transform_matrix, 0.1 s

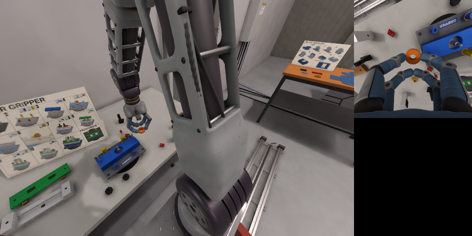R 678 -53 134, 0 -1 -100, 33 94 -1, 27, tips 18 -21 147, 18 22 146, -18 7 141, -18 -6 142. Base. Camera 258 129 564, 51 -54 -66, -73 -69 0
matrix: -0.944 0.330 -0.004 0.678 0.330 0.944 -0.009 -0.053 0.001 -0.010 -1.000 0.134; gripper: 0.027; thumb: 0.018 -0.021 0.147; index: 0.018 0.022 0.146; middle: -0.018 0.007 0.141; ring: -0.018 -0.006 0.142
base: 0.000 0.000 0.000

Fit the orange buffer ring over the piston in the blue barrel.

matrix: -0.944 0.330 -0.002 0.691 0.330 0.944 -0.001 0.002 0.002 -0.002 -1.000 0.139; gripper: 0.012; thumb: 0.018 -0.009 0.142; index: 0.018 0.004 0.140; middle: -0.018 0.005 0.140; ring: -0.018 -0.004 0.141
